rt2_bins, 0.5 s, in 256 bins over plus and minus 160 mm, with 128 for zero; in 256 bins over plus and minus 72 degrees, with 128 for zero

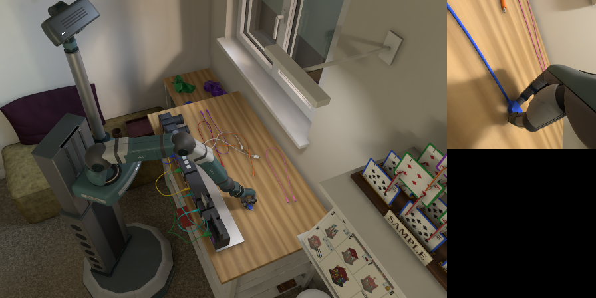R 668 258 795, 28 -23 -93, 65 76 1, 7, tips 14 31 124, 15 61 125, 7 43 72. Base. Camera 767 -743 2351, -17 64 -75, 96 29 4

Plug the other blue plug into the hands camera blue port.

0 128 129 135 128 128 128 255 128 127 128 128 128 128 128 128 124 128 128 128
